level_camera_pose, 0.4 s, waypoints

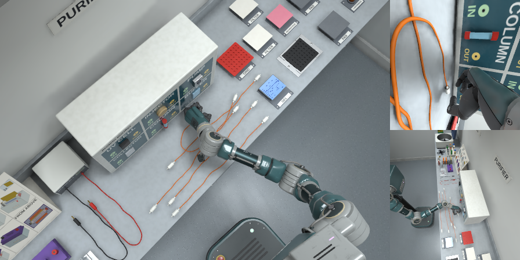R 34 1454 500, 34 64 69, -91 2 42, 14, tips 17 27 106, 17 68 107, 6 43 75, -10 40 66, -21 39 59. Base. Camera 1483, 1 96 28, 100 -1 0
R508864375534564569409502542014t500500500i500500500m500500500r500500500l500500500 B500500500

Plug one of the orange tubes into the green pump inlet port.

R508870376534564569409502542014l500500499
